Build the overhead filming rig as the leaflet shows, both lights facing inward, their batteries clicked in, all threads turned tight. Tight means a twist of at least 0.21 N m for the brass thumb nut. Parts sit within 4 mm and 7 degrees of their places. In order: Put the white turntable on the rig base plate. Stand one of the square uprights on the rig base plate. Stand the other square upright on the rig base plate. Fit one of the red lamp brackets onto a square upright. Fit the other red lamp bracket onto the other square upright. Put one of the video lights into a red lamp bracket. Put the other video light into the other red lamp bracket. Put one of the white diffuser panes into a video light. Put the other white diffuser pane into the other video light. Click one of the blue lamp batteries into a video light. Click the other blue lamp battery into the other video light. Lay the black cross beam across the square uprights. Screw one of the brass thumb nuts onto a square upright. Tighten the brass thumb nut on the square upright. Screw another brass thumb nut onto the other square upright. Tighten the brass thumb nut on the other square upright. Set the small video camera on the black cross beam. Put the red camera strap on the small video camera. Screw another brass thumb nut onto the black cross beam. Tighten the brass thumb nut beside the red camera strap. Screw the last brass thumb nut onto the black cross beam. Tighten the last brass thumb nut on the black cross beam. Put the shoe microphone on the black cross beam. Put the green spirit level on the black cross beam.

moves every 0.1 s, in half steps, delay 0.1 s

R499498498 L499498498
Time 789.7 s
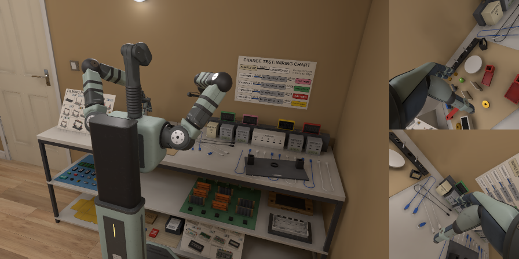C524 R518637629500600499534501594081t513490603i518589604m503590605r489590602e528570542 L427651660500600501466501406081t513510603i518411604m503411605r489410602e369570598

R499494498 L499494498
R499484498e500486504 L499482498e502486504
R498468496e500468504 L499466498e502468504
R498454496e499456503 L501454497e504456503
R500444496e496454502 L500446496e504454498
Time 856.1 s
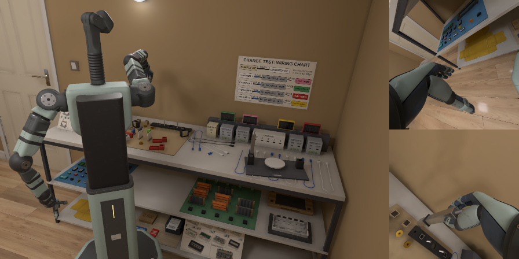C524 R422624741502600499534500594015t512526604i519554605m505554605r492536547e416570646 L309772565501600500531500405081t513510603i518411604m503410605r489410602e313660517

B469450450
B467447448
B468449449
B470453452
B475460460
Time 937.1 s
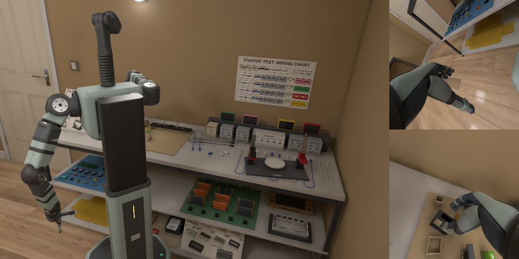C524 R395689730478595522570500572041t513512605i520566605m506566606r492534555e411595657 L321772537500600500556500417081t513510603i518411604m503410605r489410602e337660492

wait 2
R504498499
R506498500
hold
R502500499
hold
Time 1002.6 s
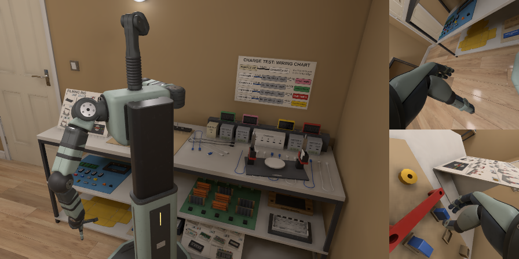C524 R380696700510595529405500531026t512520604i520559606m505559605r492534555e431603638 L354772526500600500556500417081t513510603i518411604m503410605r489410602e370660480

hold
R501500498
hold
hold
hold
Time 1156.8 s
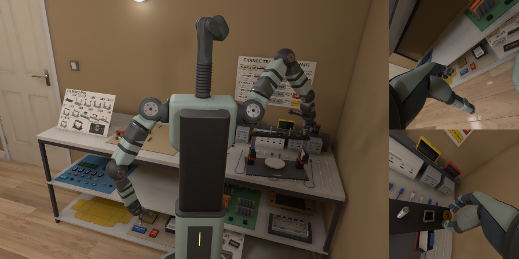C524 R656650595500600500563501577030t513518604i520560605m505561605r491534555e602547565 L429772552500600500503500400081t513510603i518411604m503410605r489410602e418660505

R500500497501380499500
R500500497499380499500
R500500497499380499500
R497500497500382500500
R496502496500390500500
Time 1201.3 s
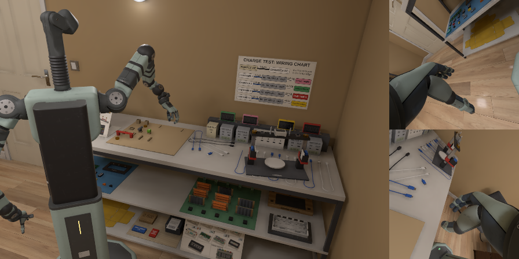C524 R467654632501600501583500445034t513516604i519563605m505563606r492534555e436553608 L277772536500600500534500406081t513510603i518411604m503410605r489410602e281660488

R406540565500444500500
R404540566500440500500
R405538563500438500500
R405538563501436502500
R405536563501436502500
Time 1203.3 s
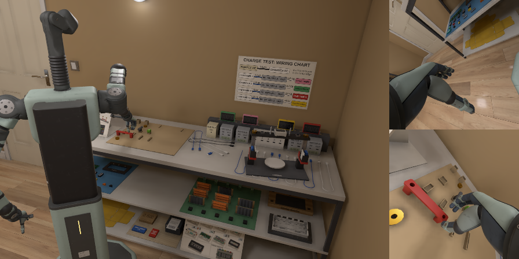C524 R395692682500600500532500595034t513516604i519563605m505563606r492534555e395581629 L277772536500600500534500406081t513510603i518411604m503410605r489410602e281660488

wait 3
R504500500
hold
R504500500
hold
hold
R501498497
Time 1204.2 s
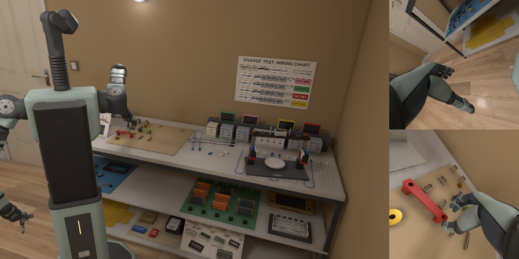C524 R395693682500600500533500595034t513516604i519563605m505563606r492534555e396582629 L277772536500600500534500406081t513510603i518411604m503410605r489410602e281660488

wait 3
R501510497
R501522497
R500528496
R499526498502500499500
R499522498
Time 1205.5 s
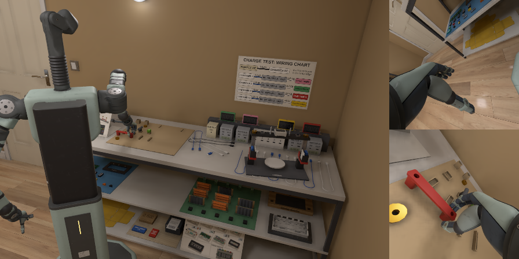C524 R395701682500600501533499595034t513516604i519563605m505563606r492534555e394589630 L277772536500600500534500406081t513510603i518411604m503410605r489410602e281660488

Rt500503500i500497500m500496499
Rt500506500i500494500m500492499
Rt500509500i500491500m500490500
Rt500511500i500489500m500495500
Rt500504500i500495500m500496500
Rt500499500i500499500m500499500
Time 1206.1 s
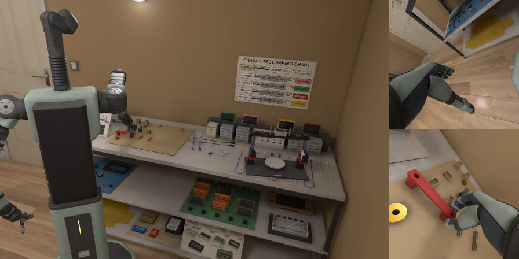C524 R395700682500600501533499595017t513524605i520554606m505554605r492534555e394589630 L277772536500600500534500406081t513510603i518411604m503410605r489410602e281660488

Rt500506498i500497499m500496499
Rt501515495i499493497m500493497r500500498
Rt502520493i499491497m499491496
Rr500500497
Ri499490497m499490496
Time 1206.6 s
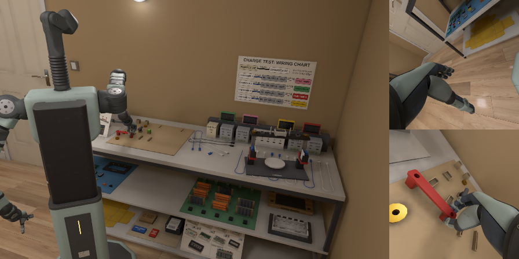C524 R395701682500600500533499595015t513525604i520553605m505553605r492534553e394589630 L277772536500600500534500406081t513510603i518411604m503410605r489410602e281660488

Rr500500498
Rr500500498
hold
Rm500491496r500500498
R501490497
R501472495r500501498
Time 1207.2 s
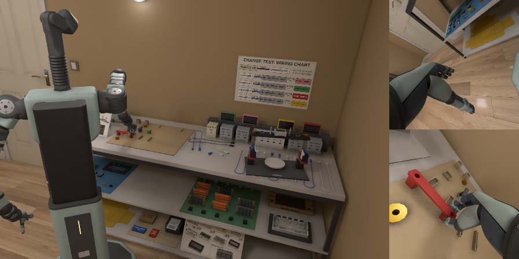C524 R395700682500600500533499595015t513525604i520553605m505552605r492534550e394589630 L277772536500600500534500406081t513510603i518411604m503410605r489410602e281660488

R502456478
R504448454
R504452442
R506464446r500501499
R509480463
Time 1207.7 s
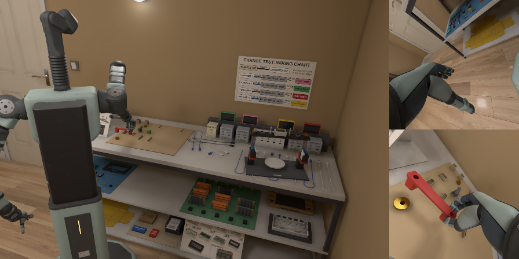C524 R396689673500600501533499595015t513525604i520552605m505552605r492535548e395577627 L277772536500600500534500406081t513510603i518411604m503410605r489410602e281660488

R506492483
hold
hold
hold
B499497500
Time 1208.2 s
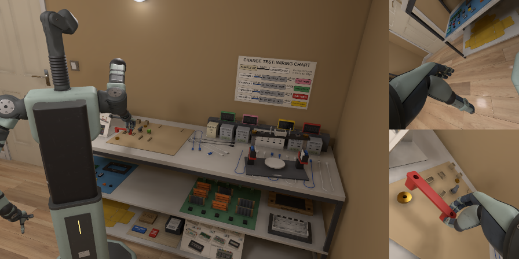C524 R397688669501600501533499595015t513525604i520552605m505552605r492536547e396574626 L277772536500600500534500406081t513510603i518411604m503410605r489410602e281660488

B498490500
B496479500
B494467500
R510502501 B491456500
B489447500
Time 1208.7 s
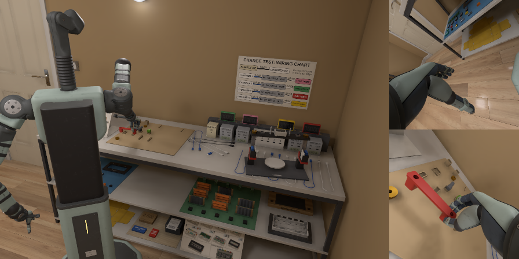C524 R406688671501600501533499595015t513525604i520552605m505552605r492536547e404574627 L287772537501600500534500406081t513510603i518411604m503410605r489410602e289660489

B488441500
B488437500
B487434501
B487434501
B487436500
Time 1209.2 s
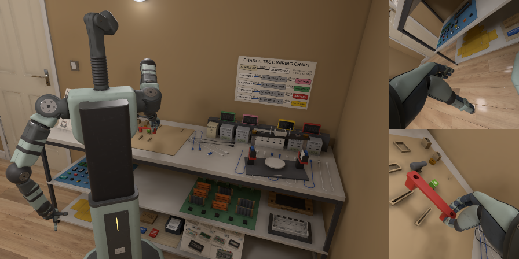C524 R440688676501600500532499595015t513525604i520552605m505552605r492536547e436574632 L320772542500600500534500406081t513510603i518411604m503410605r489410602e320660494

B488440500
B490446500
B491455500
B493465500
B495475500
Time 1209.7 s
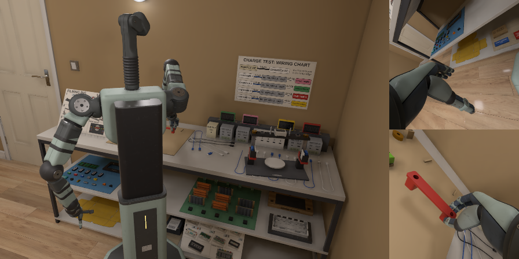C524 R469688680500600500533500595015t513525604i520552605m505552605r492536547e466574637 L350771547500600500534500406081t513510603i518411604m503410605r489410602e351660498

B497486500
hold
hold
hold
hold
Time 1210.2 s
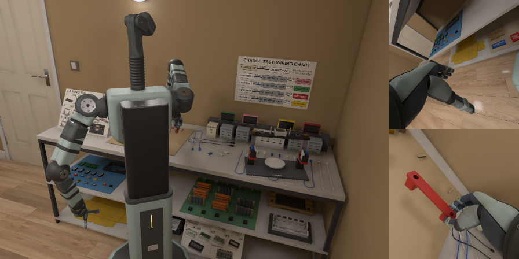C524 R473688681501600500532499595015t513525604i520552605m505552605r492536547e473574638 L354772547500600500534500406081t513510603i518411604m503410605r489410602e358660499

hold
hold
hold
hold
R515482489500508500500
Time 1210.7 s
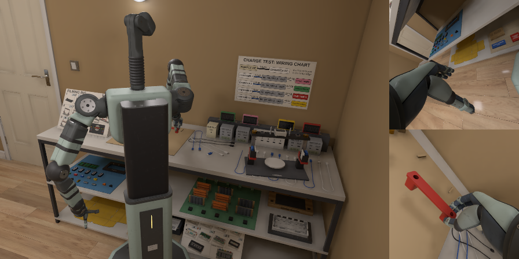C524 R474688681500600500532499595015t513525604i520552605m505552605r492536547e473574638 L354772547500600500534500406081t513510603i518411604m503410605r489410602e358660499

R537466479500520500500i498489497
R563450469500536500500
R584440462501550502500
R598438463501560502500
R604444464500566500500
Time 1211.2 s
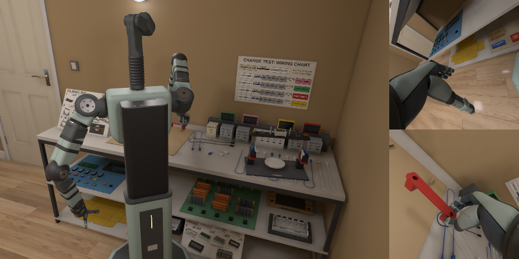C524 R488677674500600501559499581015t513525604i520552606m505552605r492536547e478565634 L354772547500600500534500406081t513510603i518411604m503410605r489410602e358660499

R602454465500568500500
R602458465500568500500
R602460465500568500500
R603460462500568500500
R603460458500568500500
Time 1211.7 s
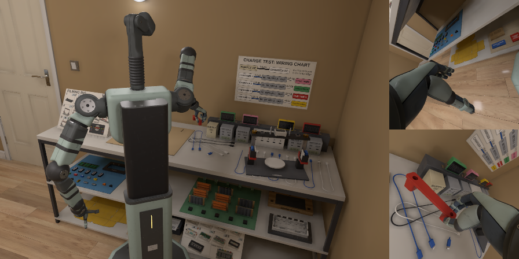C524 R515665665501600501595499531015t513525604i520552606m505552605r492536547e490556629 L354772547500600500534500406081t513510603i518411604m503410605r489410602e358660499

R601458454498568501500
R600456450500568500500
R602456445500568500500
R601454438500566500500
R599454435499564498500
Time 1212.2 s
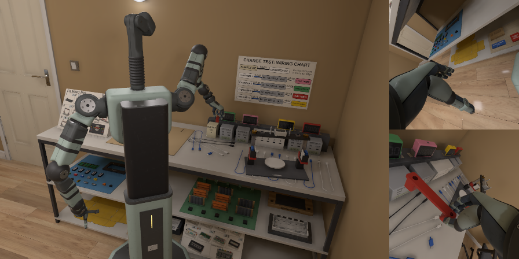C524 R542654652501600501595500469015t513525604i520552606m505552605r492536547e505552622 L354772547500600500534500406081t513510603i518411604m503410605r489410602e358660499

R597452431499562498500
R594452431500560500500
R592452427500560500500
R592452423500558500500
R589452422499556498500
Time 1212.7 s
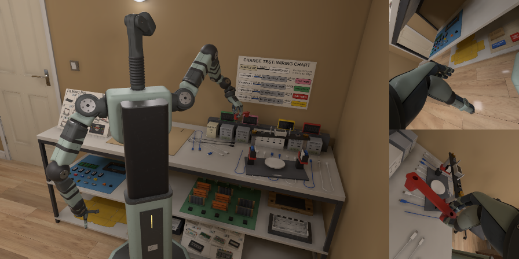C524 R567641634501600500563499422015t513525604i520552606m505552605r492536547e517550614 L354772547500600500534500406081t513510603i518411604m503410605r489410602e358660499

R588454420499556498500i498489495m500492497
R587458418500554500500
R589462417500554500500
R587470418498552501500
R582480426497548499500
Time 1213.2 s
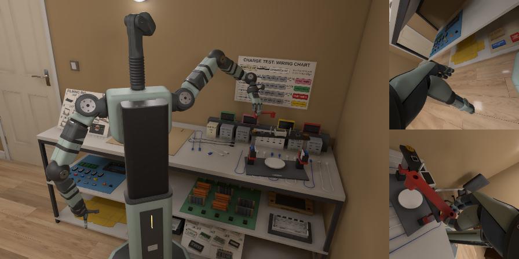C524 R591630613501600500517499401015t513525604i520552605m506552605r492536547e527556612 L354772547500600500534500406081t513510603i518411604m503410605r489410602e358660499

R569494440499538498500
R555506455499528498500
R538514469500516500500
R528518480
R515522489
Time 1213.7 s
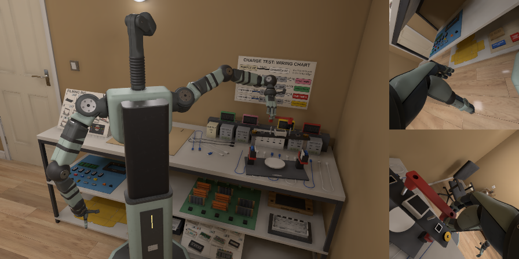C524 R607631601500600498490498401015t513525604i520552605m506552605r492536547e539575614 L354772547500600500534500406081t513510603i518411604m503410605r489410602e358660499

R504522495
R500514500501500497500
hold
hold
R498498497
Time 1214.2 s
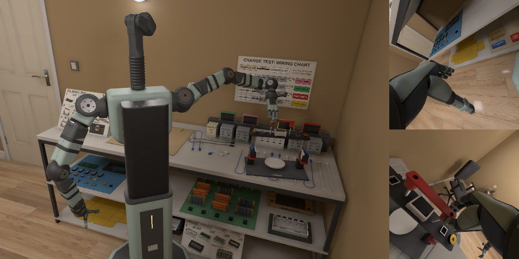C524 R608635600501600499490499401015t513525604i520552605m506552605r492536547e541578613 L354772547500600500534500406081t513510603i518411604m503410605r489410602e358660499

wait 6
R495498498
hold
hold
hold
R497502499499500498500
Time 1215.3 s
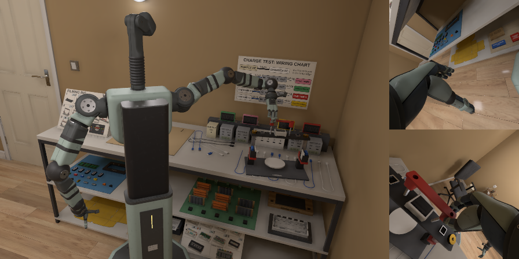C524 R608635600501600499490499401015t513525604i520552605m506552605r492536547e541578613 L354772547500600500534500406081t513510603i518411604m503410605r489410602e358660499

R497506502497502495500
R497508502
R497508499498502497500
R499510498
R499510498
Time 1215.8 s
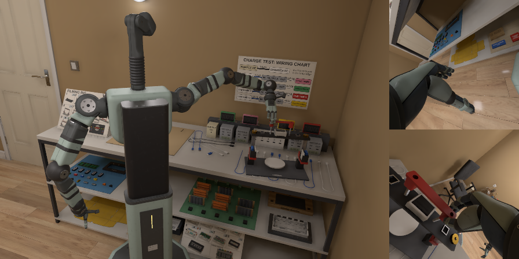C524 R608637600504600496489497401015t513525604i520552605m506552605r492536547e541579614 L354772547500600500534500406081t513510603i518411604m503410605r489410602e358660499

hold
R496500498
hold
hold
hold
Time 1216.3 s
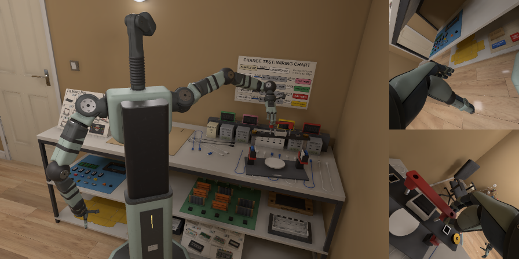C524 R607638600504600497489497401015t513525604i520552605m506552605r492536547e541579614 L354772547500600500534500406081t513510603i518411604m503410605r489410602e358660499

R499498498
hold
hold
Rt503519494i498490497
hold
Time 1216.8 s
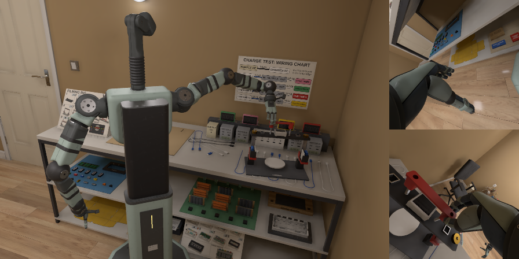C524 R608638600504600497489497401015t513525604i520552605m506552605r492536547e541579614 L354772547500600500534500406081t513510603i518411604m503410605r489410602e358660499

hold
R499514498
R499532498
R499540498
R497540499
